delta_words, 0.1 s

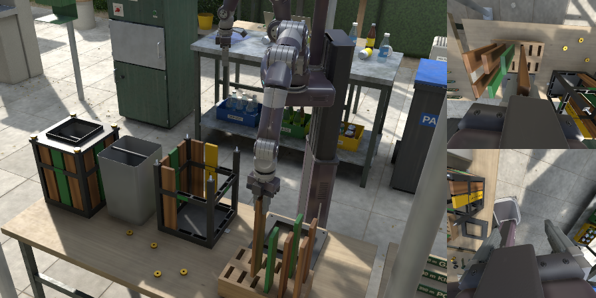R 22 704 2001, 0 100 0, -1 0 100, 94. L 142 891 1117, 0 100 0, -84 0 55, 20. Base. Camera 1323, 1 51 86, 100 -2 0

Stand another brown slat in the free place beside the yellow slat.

R right 0 tipaway 0 L left 4 up 52 away 12 cw 9 close 20 B500500500
